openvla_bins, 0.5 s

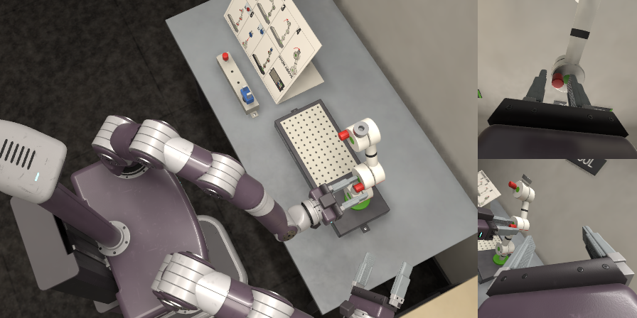R 333 235 1146, 41 -89 22, 53 4 -85, 94. L 314 78 1351, 90 -43 11, -44 -83 34, 42. Base. Camera 1619, -5 -34 -94

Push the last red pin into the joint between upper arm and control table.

128 128 128 128 128 128 255 92 137 127 127 128 128 114 128 128 128
